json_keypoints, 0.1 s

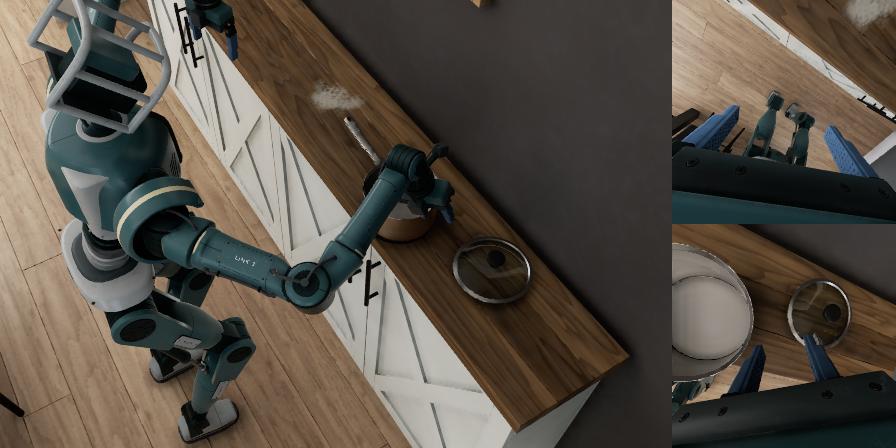R 570 -417 1075, 38 -11 -92, 50 -81 30, 50. L 362 213 1175, 0 0 -100, 34 -94 0, 110. Camera -89 -1110 2298, 30 51 -80, 86 -51 0
{"right": {"points": [523.6, -404.0, 1185.3, 552.1, -388.0, 1064.7, 587.0, -445.3, 1085.8]}, "left": {"points": [361.8, 213.4, 1295.5, 383.9, 151.7, 1175.8, 339.7, 274.0, 1175.2]}}

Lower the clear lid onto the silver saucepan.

{"right": {"points": [535.2, -434.5, 1164.3, 589.9, -416.4, 1051.8, 600.8, -492.1, 1073.0]}, "left": {"points": [361.7, 213.3, 1295.6, 383.8, 151.6, 1175.9, 339.6, 273.9, 1175.3]}}
